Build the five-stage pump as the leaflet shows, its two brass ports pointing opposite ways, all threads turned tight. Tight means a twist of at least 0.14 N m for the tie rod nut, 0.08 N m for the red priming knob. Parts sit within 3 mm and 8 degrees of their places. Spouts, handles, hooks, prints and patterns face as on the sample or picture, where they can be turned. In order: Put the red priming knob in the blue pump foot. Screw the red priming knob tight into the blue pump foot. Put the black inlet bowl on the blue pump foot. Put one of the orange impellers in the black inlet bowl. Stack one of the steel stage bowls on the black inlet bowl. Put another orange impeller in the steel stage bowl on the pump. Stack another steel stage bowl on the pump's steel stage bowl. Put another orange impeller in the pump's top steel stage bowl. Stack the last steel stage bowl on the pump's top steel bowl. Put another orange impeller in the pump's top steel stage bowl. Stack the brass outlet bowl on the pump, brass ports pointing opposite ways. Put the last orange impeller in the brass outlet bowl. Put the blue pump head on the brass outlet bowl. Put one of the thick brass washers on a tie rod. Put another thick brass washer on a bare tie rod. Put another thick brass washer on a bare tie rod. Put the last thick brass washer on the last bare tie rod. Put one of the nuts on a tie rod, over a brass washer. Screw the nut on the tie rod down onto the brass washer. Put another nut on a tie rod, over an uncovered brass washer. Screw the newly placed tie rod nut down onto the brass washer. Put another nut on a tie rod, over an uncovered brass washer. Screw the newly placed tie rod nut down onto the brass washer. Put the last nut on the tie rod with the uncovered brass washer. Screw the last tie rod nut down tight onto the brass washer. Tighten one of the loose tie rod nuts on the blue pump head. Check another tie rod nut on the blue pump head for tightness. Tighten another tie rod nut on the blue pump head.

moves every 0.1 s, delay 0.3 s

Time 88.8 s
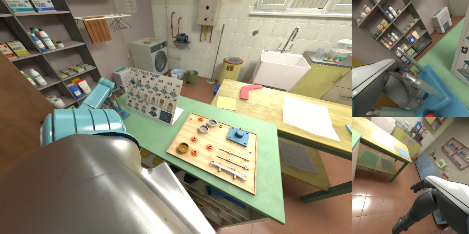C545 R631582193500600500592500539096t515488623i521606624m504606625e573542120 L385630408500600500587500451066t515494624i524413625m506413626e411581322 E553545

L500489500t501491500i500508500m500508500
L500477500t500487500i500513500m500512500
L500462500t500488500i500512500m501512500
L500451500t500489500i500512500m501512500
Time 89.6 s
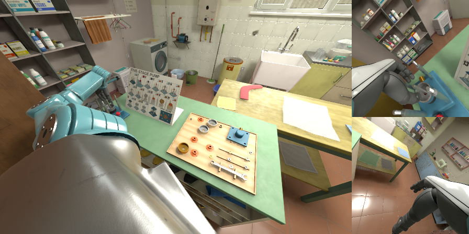C545 R631582192500600500592500539096t515488623i521606624m504606625e573541120 L385613408500600501587500451035t515479624i524429625m507428626e402566321 E553545

L546499482499501500500t500496499i500503500m500503499
L551509480t500499500i500501500m500501500
L552513480499501500500t500495499i499503499m500504499e501507497
L552514481500501500500t500500501i499500500m500500501e500500500
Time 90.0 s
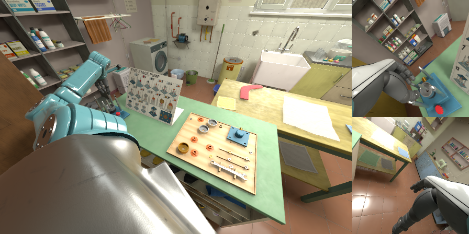C545 R631581192500600500592500539096t515488623i521606624m504606625e573541120 L394599404500600501587500450028t515475624i524432625m507432626e402565321 E553545

L553514480i500499500m500499500e502498504
L553514480499501499500e505500508
L552514480t500501500e508501511
L552514480499501499500e511500515
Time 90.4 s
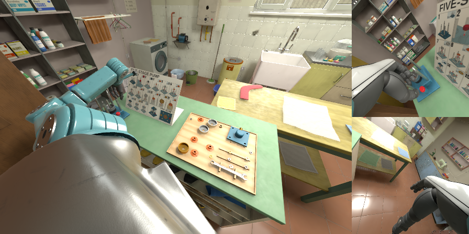C545 R631581192500600500592500539096t515488623i521606624m504606625e573541120 L416604396499600501586501449023t515472624i523434625m507434625e402568319 E553545

L553513480e514498519
L553513481499501499500e517497522
L553512481499502499500
L551512481
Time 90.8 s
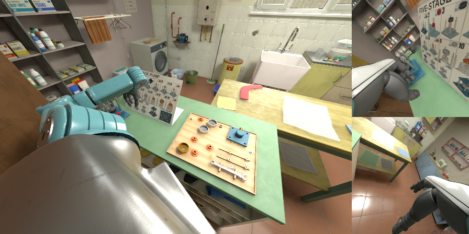C545 R631582193500600500592500539096t515488623i521606624m504606625e573541120 L438609387500600500585501448025t515473625i524433625m507433625e405568324 E553545

L542510484
L532508488e520480523
L526507490e519487518
L524506491e516506510
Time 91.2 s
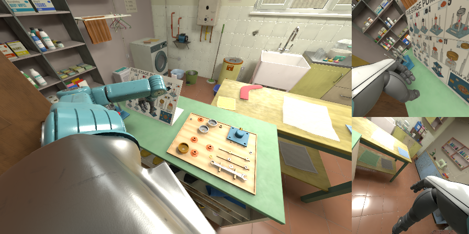C545 R631582193500600499592500539096t515488623i521606624m504606625e573541120 L460615379500600500584500446026t515474625i524433625m507433625e413564335 E553545

L526506491500501499500e520515508
L529507489e523508511
L529507489500501500500e525499514
L530507489e527497514
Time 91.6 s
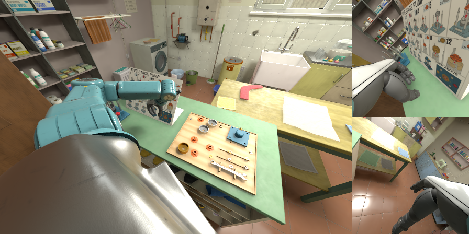C545 R631582193500600499592500539096t515488623i521606624m504606625e573541120 L471617375500600500584500446026t515474625i524433625m507433625e422560342 E553545

L532508488e531497514
L534508487e534499513
L538509486500501500500e538500512
L544510484500502500500e545502510
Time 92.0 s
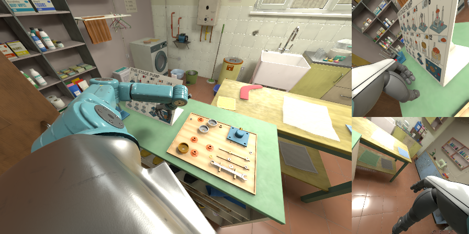C545 R631582193500600500592500539096t515488623i521606624m504606625e573542120 L483620370500600500584500446026t515474625i524433625m507433625e432563347 E553545

L549511482e551504507
L551512480e554506503
L551513480499501500500e553508498
L548515481e549512493
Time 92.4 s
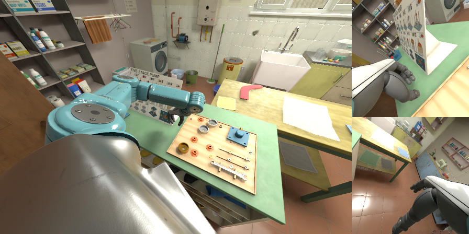C545 R631582193500600500592500539096t515488623i521606624m504606625e573541120 L500624364500600501583500444026t515474625i524433625m507433625e449563352 E553545

L539518485500501499500e540514490
L523520491
L509519496
L502511499
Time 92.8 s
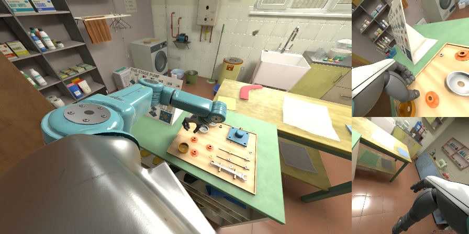C545 R631582192500600499592500539096t515488623i521606624m504606625e573541120 L521630355500600500582500443026t515474625i524433625m507433625e471566352 E553545

hold
L500500500
L500500500
hold
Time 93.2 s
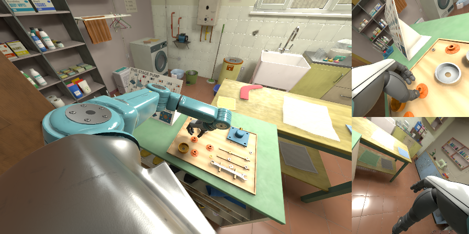C545 R631581192500600500592500539096t515488623i521606624m504606625e573541120 L525636354500600500582500443026t515474625i524433625m507433625e478570349 E553545

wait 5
L499510500500502501500
L499519499500503501500
L499522499
L500518500
L500511500
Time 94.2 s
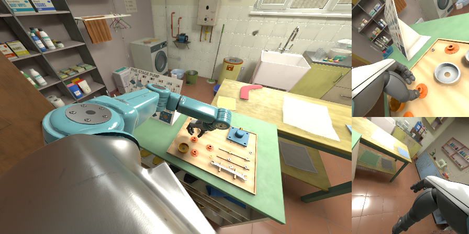C545 R631582192500600500592500539096t515488623i521606624m504606625e573541120 L525638354500600500582500442026t515474625i524433625m507433625e478571349 E553545

hold
hold
L500500500
hold
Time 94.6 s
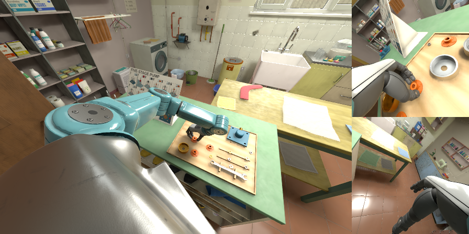C545 R631582192500600500592500539096t515488623i521606624m504606625e573541120 L525645354500600500581500441026t515474625i524433625m507433625e479574347 E553545

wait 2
Lt500494500i500504500m500505500
hold
Li500504500m500505500
Lt500499500m500501500
Lt501495498m500503498
Lt501489496i499504498m499505497
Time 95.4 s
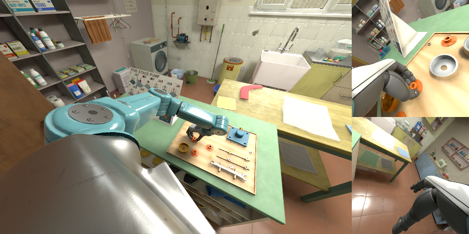C545 R631582192500600500592500539096t515488623i521606624m504606625e573541120 L525645354500600500581500441019t515470625i524435625m507436625e479574347 E553545

Lt501485495i499506498m499507497
hold
hold
Lt500493498i499504499m500504499
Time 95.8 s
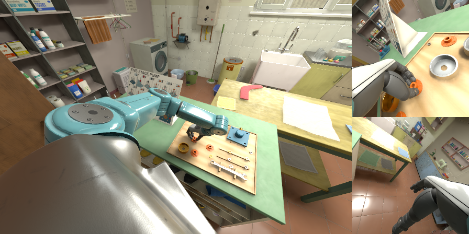C545 R631582192500600500592500539096t515488623i521606624m504606625e573541120 L525645354500600500581500441015t516467624i524437625m506437625e479574347 E553545

hold
hold
L500488500
L499474501
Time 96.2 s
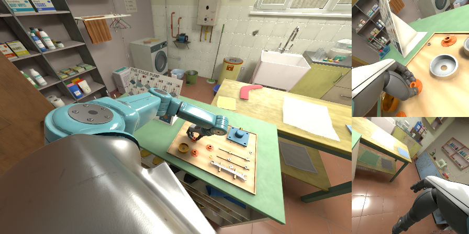C545 R631582192500600500592500539096t515488623i521606624m504606625e573541120 L525645354500600500581500441013t515466623i524437625m506438625e479574347 E553545

L490463504e487481511
L479460508e475476514
L465469514t500492498i499505499
L454481518500499500500t500490497i499506498m500505498
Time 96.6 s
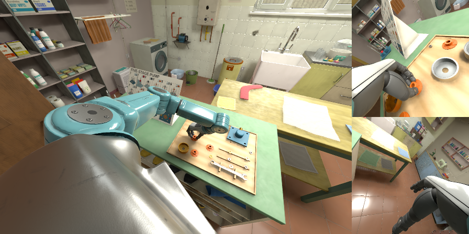C545 R631582192500600500592500539096t515488623i521606624m504606625e573541120 L525640354500600500581500441013t515466624i523437625m506438625e478572348 E553545

L448487520500498501500t500489497m500506498
L447488521t500488496i499506498
L448488520499499500500t501487496i499507498m500506498
L448488520499498500500
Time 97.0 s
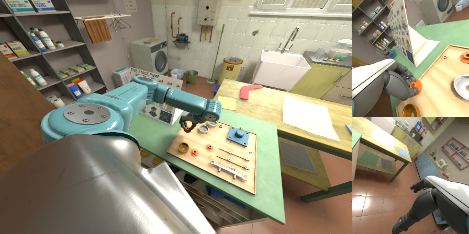C545 R631582192500600500592500539096t515488623i521606624m504606625e573541120 L512627359500600500581500441013t515466624i523437625m506438625e463564353 E553545

L447487520500498501500
L448487520
L448487520500499500500
L448488521500499500500
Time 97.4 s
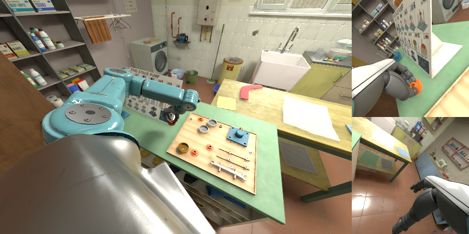C545 R631582192500600500592500539096t515488623i521606624m504606625e573541120 L489622368500600500582500443013t514466624i523438625m506438625e441555352 E553545

L448488521500499500500
L448487520500498501500
L448487520e470483476
L448488520
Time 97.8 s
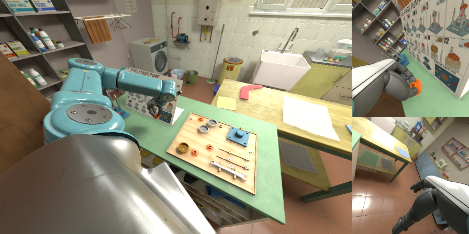C545 R631582192500600500592500539096t515488623i521606624m504606625e573541120 L467617376500600500583500444013t514466624i524438625m506438625e422545345 E553545

L448488520501499500500
L447487520501498500500
L448487521
L448487521500499500500
